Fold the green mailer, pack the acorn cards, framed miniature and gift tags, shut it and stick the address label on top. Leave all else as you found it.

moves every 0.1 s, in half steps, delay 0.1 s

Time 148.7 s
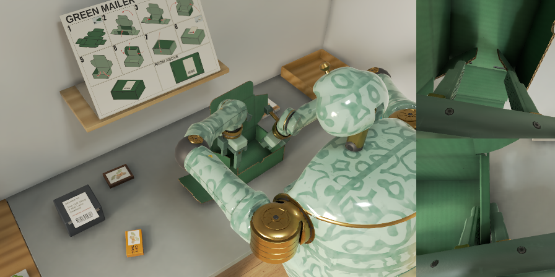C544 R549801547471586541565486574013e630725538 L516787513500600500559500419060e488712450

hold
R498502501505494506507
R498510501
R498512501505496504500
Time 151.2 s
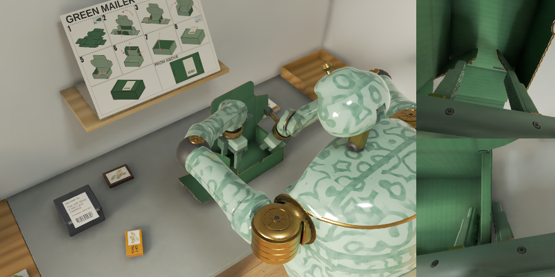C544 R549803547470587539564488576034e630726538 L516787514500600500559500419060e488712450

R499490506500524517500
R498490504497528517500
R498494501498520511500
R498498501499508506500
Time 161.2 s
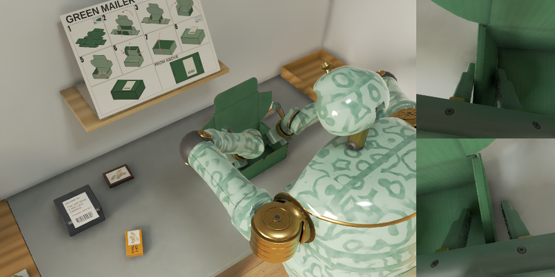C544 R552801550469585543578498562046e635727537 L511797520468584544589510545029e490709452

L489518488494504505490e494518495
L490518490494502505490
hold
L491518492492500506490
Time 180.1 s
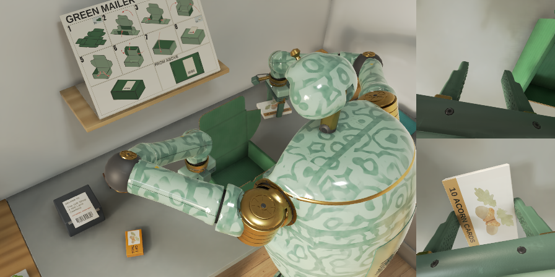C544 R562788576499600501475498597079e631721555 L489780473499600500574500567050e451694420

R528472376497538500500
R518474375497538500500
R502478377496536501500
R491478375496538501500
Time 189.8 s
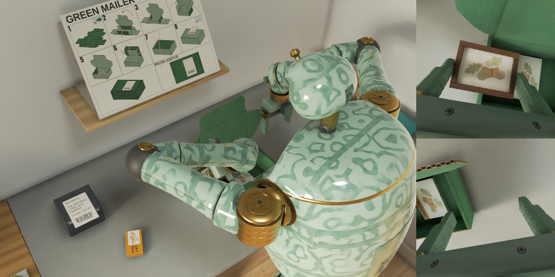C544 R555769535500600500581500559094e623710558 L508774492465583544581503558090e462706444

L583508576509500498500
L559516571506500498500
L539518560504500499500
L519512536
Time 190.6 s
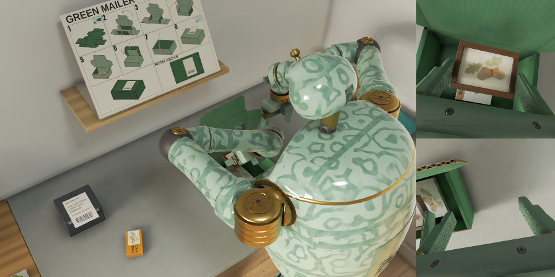C544 R555769534500600500581500559094e623710558 L522778508465581547581500559090e477712458

hold
L496530495
L494562492
L494574495
L496568495
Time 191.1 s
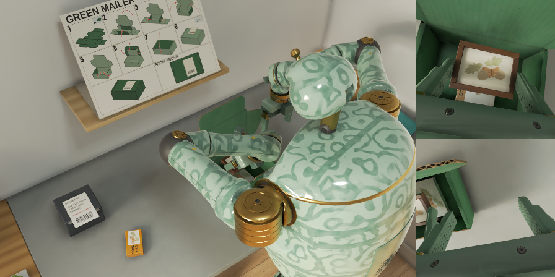C544 R555769535500600500581500559094e623710558 L521786508465581547580500559090e477719457

L499558496
L500544497
L500522500
hold
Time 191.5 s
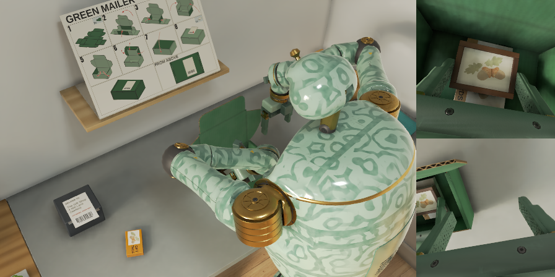C544 R555769535500600500581500559094e623710558 L520798507465581547580500559090e478726456

hold
R502470493503500500500 L502498499500500500514
R503440490504500502500 L500498500
R500424497501500502500 L500494500
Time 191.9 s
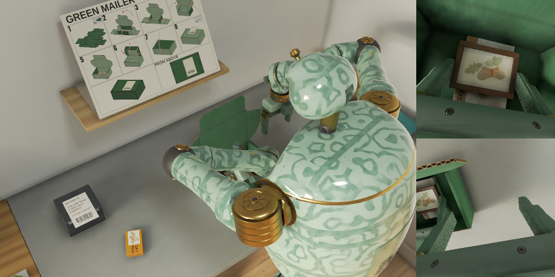C544 R555765534499600501581500559094e623706558 L521798508465581547580500559090e478726456

R501424504499500498500 L500488500
R499450506498500497500 L500464500e496470505
L500438500
R500498500 L502422499
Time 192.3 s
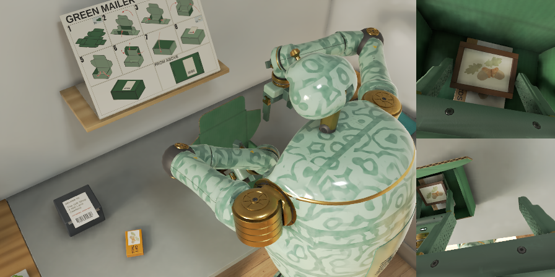C544 R554752534500600500581500559094e623700558 L520793508465581547581500559104e477721457

L496420495497502500497
L471428477488508497500
L444444454478516491497
L418466436476518491500
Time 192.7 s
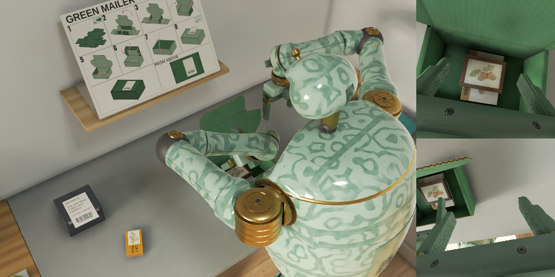C544 R555752535500600500581500559094e623700558 L517777504469584544583502556098e468709450

L406488425478516491497
L402500423481514494500
L398506421482512493497
L399510420484510495500
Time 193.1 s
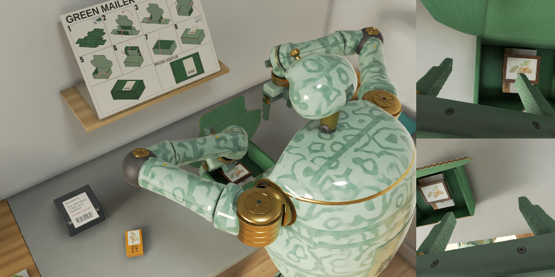C544 R555752535500600500581500559094e623700558 L498774489479592535589503545092e451707424

L399514420484510495497
L400516422484510495500
L400518422484510495497
L400518422485510496500
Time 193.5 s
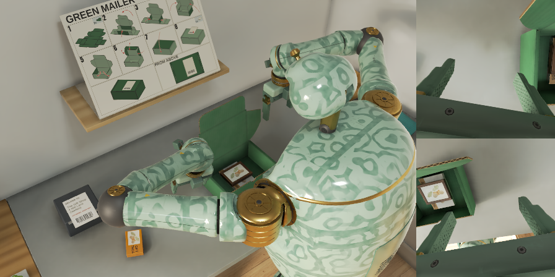C544 R555752534500600500581500559094e623700558 L477777473486596526593503538086e446708396

L400520422484512495497
L403524422484512495500
L406528423482512496497
L412532428481514494500
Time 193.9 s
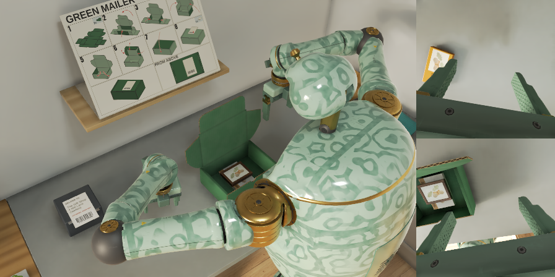C544 R555752534500600500581500559094e623700558 L456782457492598516596502529080e449709377

L423536435480514493497
L443544450480514493500
L461548464481514494497
L481532481488510497500
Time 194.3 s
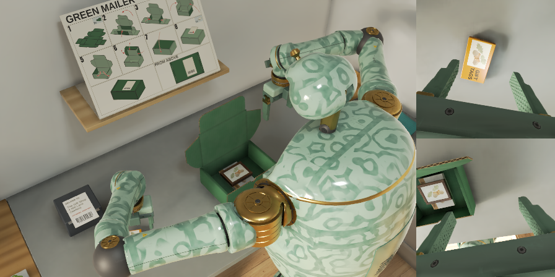C544 R554752534500600500581500559094e623700558 L441790445499600503598500519074e449712376

L494510495497504500496
hold
L502498499
L500502500
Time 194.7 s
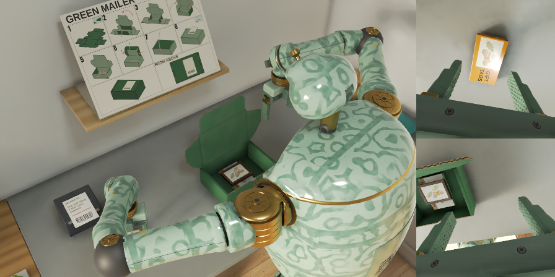C544 R555752534500600500581500559094e623700558 L440793443500600500599500516070e449712376

L501524502498498501500
L504546502498496501500
L504550502
L503542500500498500500
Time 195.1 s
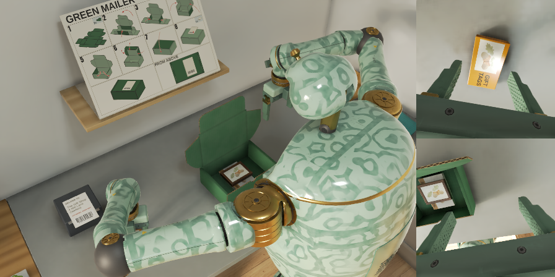C544 R554752535500600500581500559094e623700558 L440801444500600499598500518070e449715379

L503524500
hold
hold
L500500500500500500497
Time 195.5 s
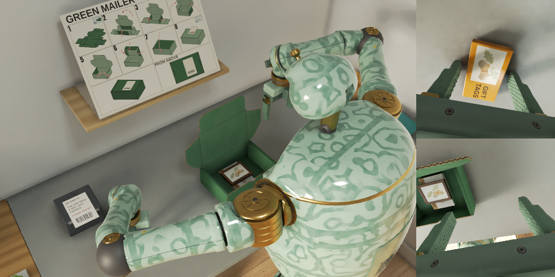C544 R555752534500600500581500559094e623700558 L440804444500600500598500518070e449717380

hold
L500500500501500502497
hold
L500500500500500500497
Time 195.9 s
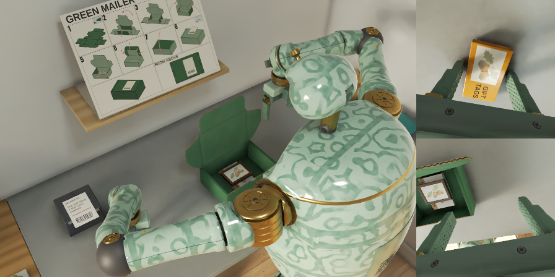C544 R555752534500600500581500559094e623700558 L440804444500600500598500518064e449717380

hold
L500500500500500500497
hold
L502500499500498500497
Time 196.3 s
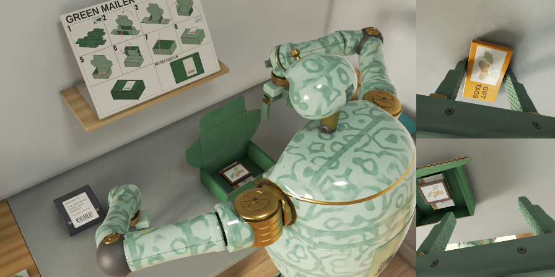C544 R555752534500600500581500559094e623700558 L440804444500600500598500518058e449717380

hold
L500500500500500500497
hold
L500500500501500502497
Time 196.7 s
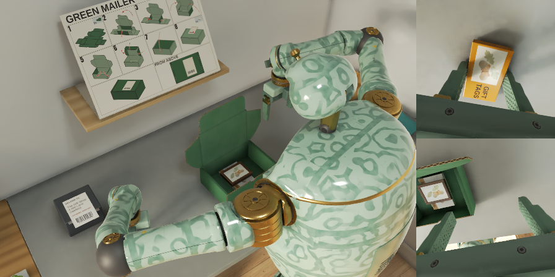C544 R555752534500600500581500559094e623700558 L440804444501600500598499519052e449717380

hold
L500500500500500500497
hold
hold
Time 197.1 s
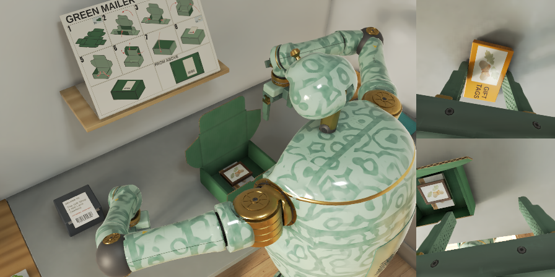C544 R555752534500600500581500559094e623700558 L440804444500600500598500519049e449717380

hold
L500478500
L504456502500498500500
L526438518500492500500e495466504
L554432537500484500497e493468520
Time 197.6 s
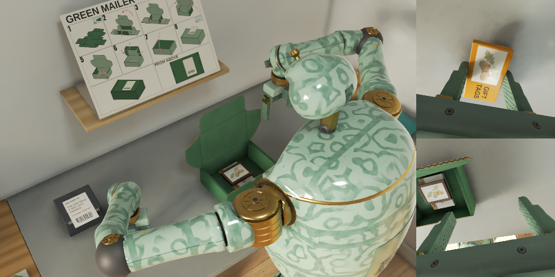C544 R554752534500600500581500559094e623700558 L441798444500600500598500520049e449713379

L577440555498482501500e491476541
L592456564500484500500e490482564
L598466569500488500500
L600472568500488500500
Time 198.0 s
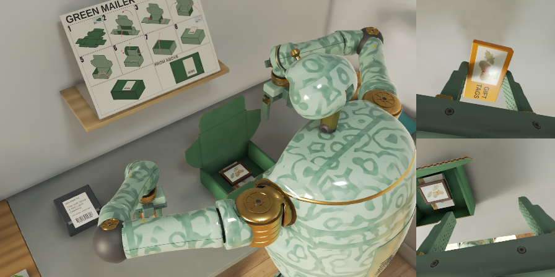C544 R555752534500600500581500559094e623700558 L458787456500600500595500531049e447708391

L601476570502488499500
L602478572502488499500
L602482572502490499500
L602482572502490499500
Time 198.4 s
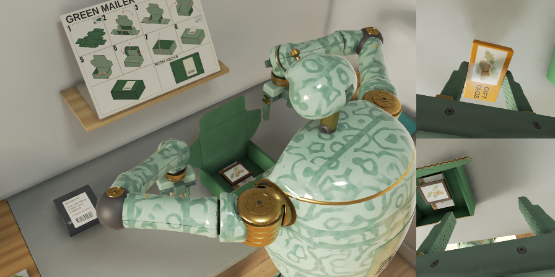C544 R554752534500600500581500559094e623700558 L479782471500600500592501539049e448706413

L601484570502490499500
L602484572502490499500
L600486573502488499500
L596488573502488499500
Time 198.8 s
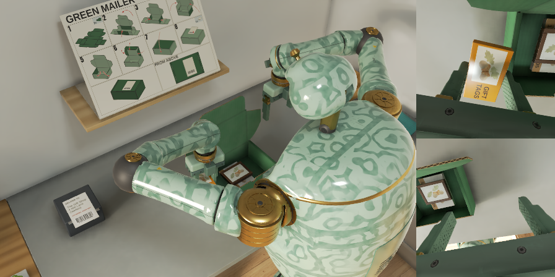C544 R554752535500600500581500559094e623700558 L500779486500600499589501546049e457703436

L591492570502488499500
L581498567502488499500
L561508562502484499500
L542514554502484499500
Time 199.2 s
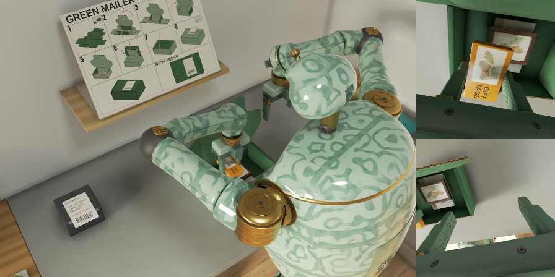C544 R555752535500600500581500559094e623700558 L518778500500600499584501554049e471702453

L519510533502490499500
hold
L497500500
hold
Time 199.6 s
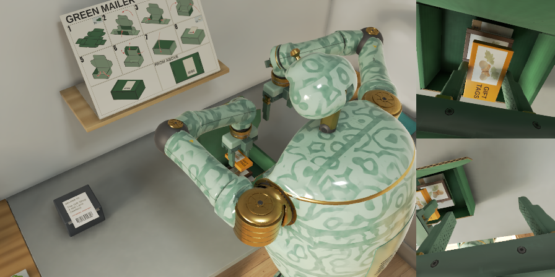C544 R555752535500600500581500559094e623700558 L522780506500600499581500559049e474704456

hold
L500500500
L498514501
L495538504
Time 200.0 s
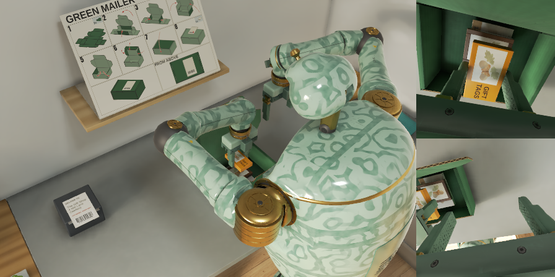C544 R555752534500600500581500559094e623700558 L522781506500600500581500559049e474705456

L495556504
L497558502
L498552501
L500542500
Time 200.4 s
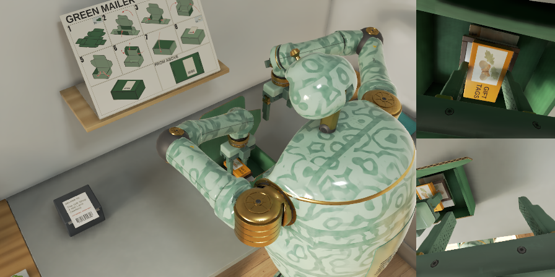C544 R555752535500600500581500559094e623700558 L521793507500600500581500559049e476713457

L502526499
L502512499
L500502497501498502500
hold
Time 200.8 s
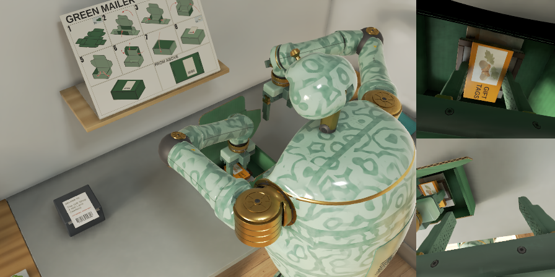C544 R555752534500600500581500559094e623700558 L521796507500600500580500560049e476715457

L500502500500500500500
hold
hold
L499500498500500500515
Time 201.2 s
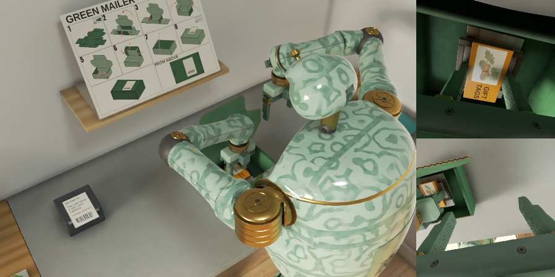C544 R555752534500600500581500559094e623700558 L521796507500600500580500559049e476715457

hold
L500496500
L500488500
L500464500
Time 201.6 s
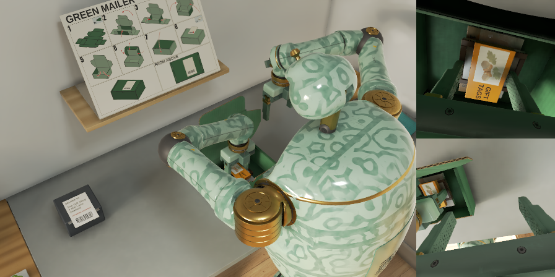C544 R555752535500600500581500559094e623700558 L521796507500600500580500559064e476715457

L500438500
L500422500
L499420496
L487420482
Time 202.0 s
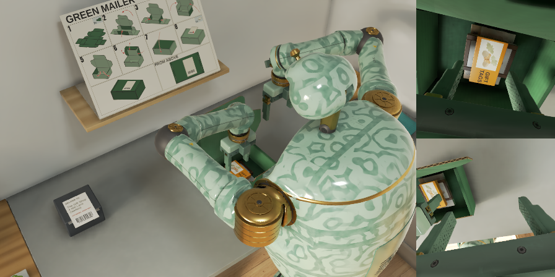C544 R555752535500600500581500559094e623700558 L521781507500600500580500559064e474704456

L471426467
L453446445
L440468428
L434486420e439488421
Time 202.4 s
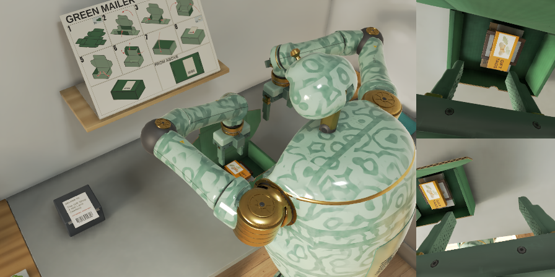C544 R555752535500600500581500559094e623700558 L512769496500600501580500559064e464695445

L434494420e444498417
L441500427e452504421
L448502436
L469502461
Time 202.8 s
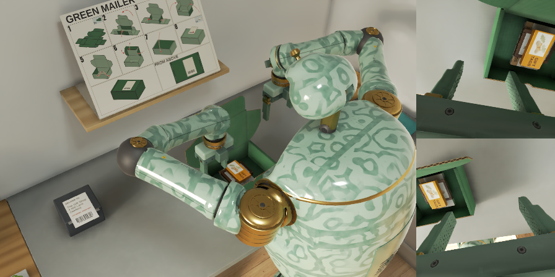C544 R555752534500600500581500559094e623701558 L499768481500600501581499559064e454695428

hold
hold
hold
B499500499
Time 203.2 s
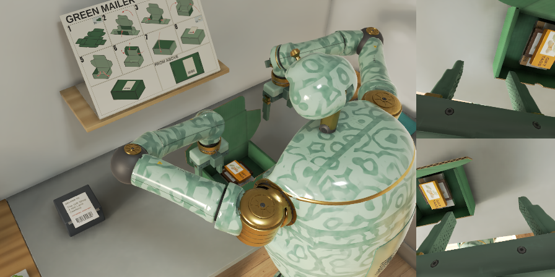C544 R555752535500600500581500559094e623700558 L498768480500600500581500559064e453695426

B491502494
B477506485
L504498495 B462510476
B453514469
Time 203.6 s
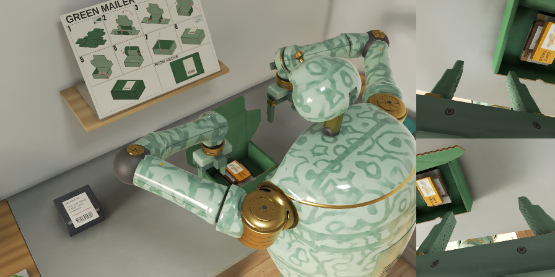C544 R563753528500600500583500556094e632700548 L505769476500600500583500556064e458695424

B450515467
B454513470
B464509477
B479505487
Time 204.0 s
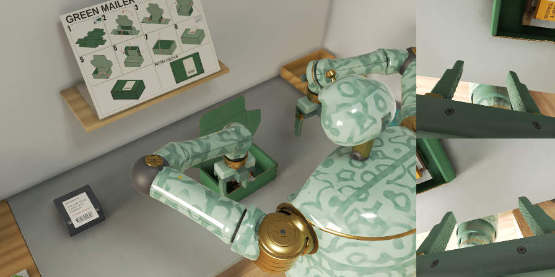C544 R582752511500600500587500548094e652700526 L519768464500600500587500549064e467695417

hold
hold
hold
hold
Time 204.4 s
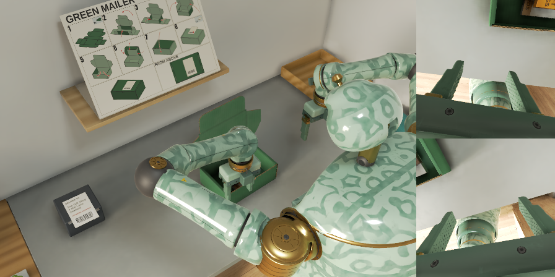C544 R583752510500600500588500548094e654701524 L520769463500600500588500548064e468695416

hold
hold
hold
hold
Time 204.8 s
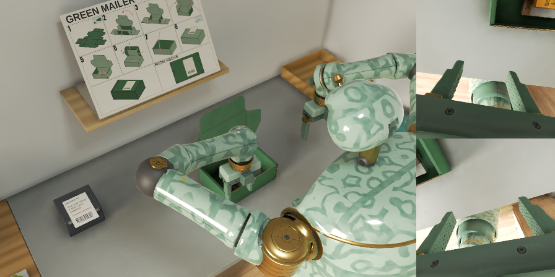C544 R583752510500600500588500548094e654700524 L520769463500600500588500548064e468695416

hold
R484490505502472499494 L486494508510520497496
R464480512504442499478 L470488520522540493488
R436468517504430499500 L450480527527548493500
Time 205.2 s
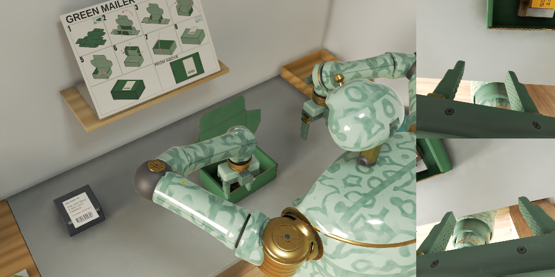C544 R580750511500600501576499565072e650700525 L517767465503600508593495535052e465698411

R415458523504432499485 L436476532525546494491
R398448530504434499500 L426470537525544494500
R389444534504436499486 L418470540525544494491
R386444534506440501500 L415470543525544494500
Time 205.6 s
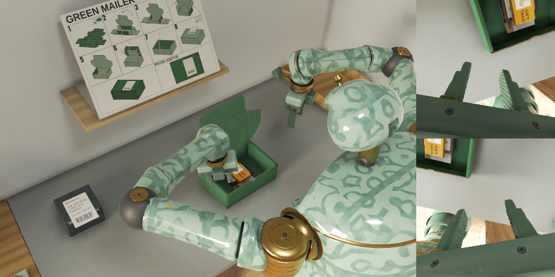C544 R556739518500600504531497595043e630697527 L500761474515596525599486496034e460704397

R382444535504440502485e385494485 L413468547525546494494
R383448536504440502500e382498475 L417472546525546494500
R384454538506436501500e377502464 L423476547525546494500
R386462537507432502500 L431484548527548493500
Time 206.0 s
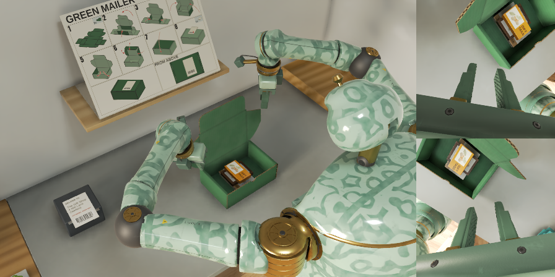C544 R534729525499600505492495600028e604696521 L484755483528590534593484466028e459709392

R399482532507432502500 L449498545527548493500
R425510526507432502500 L474512542528548494500
R450530519508436501500 L494522536526544495497
R474526512506460501500 L504518522516528498500
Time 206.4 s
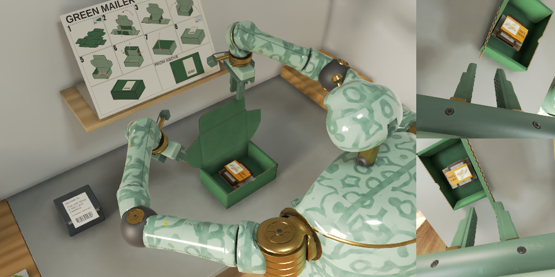C544 R517731530496600506442493581028e586701512 L477757493546580539573491432025e461717399

hold
hold
hold
hold
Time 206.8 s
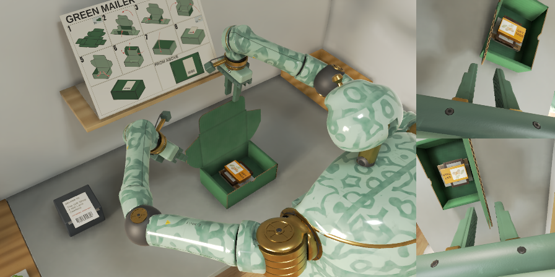C544 R516732531495600507441492580028e585702511 L477758493547579539572492431025e461718400

hold
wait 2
R503498500
hold
hold
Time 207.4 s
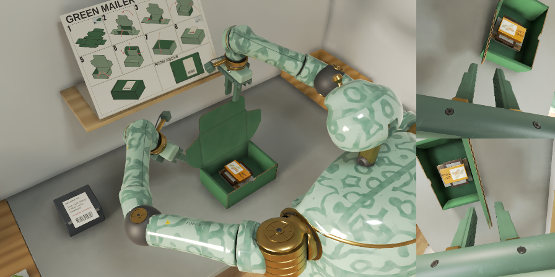C544 R517732531495600507441492580028e585702511 L477758493547580539572492431025e461718400

hold
R504520499496500498500
R507540502491500494494
R507552502490500493500
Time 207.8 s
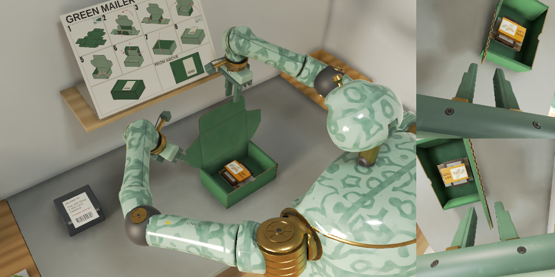C544 R517736531497600504441495580022e585704511 L477758493546580539572492431025e461718400

R504550499494500495494 L500500500
R504544495498500497500
R504536495499500498484
R502520499
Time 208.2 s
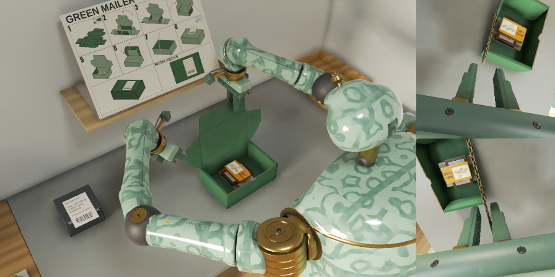C544 R518745531500600501441500580002e585709511 L477758493547580539572492431025e461718400

R502514499
R500516500
R500518500501502502500
R503520498513502511500
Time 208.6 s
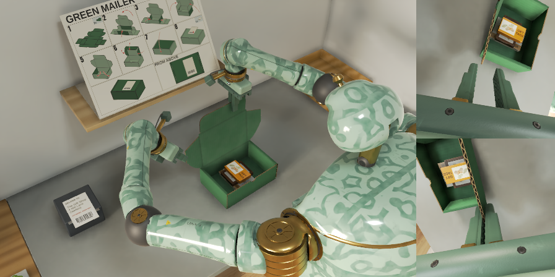C544 R518745531499600501440499580002e585709511 L477758493546580539572492431025e461718400

R506522495527502520500
R507522492535502527500e561564529
R508524491541500532500e561570522
R508524491545500534500e561570515
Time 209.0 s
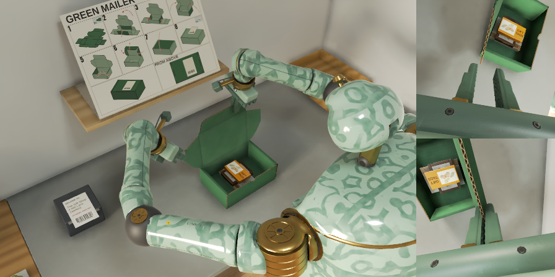C544 R519746529478592531445462574002e597719517 L477758493547580539572492431025e461718400

R508524491545500534500e556568509
R508524491544500532500
R508522494538500529500
R506518495523500518500
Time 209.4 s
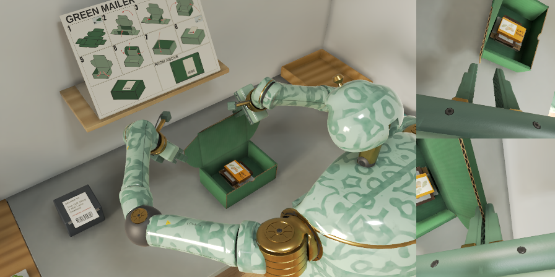C544 R520747527458571557457430557002e607732518 L477758493547580539572492431025e461718400

R503512500501500502500
R498508507475502483500
R495504511458502469510
R495504511451500464500
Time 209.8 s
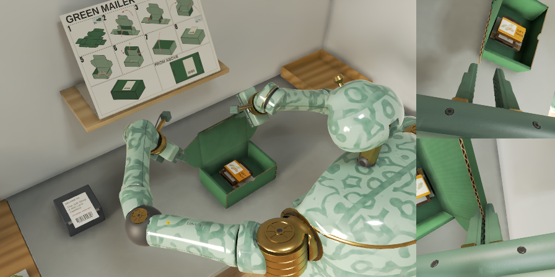C544 R520747528465581548452441565010e604729518 L477758493546580539572492431025e461718400

R494500509454500467514
R497490502466500478500
R499490498481500487500
R500494500
